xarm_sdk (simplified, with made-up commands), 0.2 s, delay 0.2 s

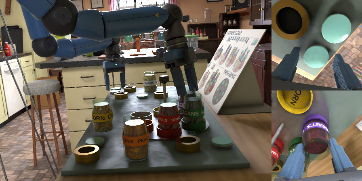R 622 -30 106, 18 -17 -97, 70 72 0, 48. L 347 457 33, -1 0 -100, -92 -40 1, 65. Base. Camera 511 -881 290, -5 98 -20, 100 4 -7
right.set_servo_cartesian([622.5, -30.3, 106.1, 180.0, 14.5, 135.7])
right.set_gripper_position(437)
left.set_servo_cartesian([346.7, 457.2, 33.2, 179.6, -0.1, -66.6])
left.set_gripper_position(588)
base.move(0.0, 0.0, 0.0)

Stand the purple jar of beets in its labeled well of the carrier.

right.set_servo_cartesian([622.0, -30.0, 106.7, 179.9, 14.5, 136.1])
right.set_gripper_position(362)
left.set_servo_cartesian([347.0, 457.3, 30.7, 179.7, 0.0, -66.6])
base.move(-0.2, 0.1, 0.0)
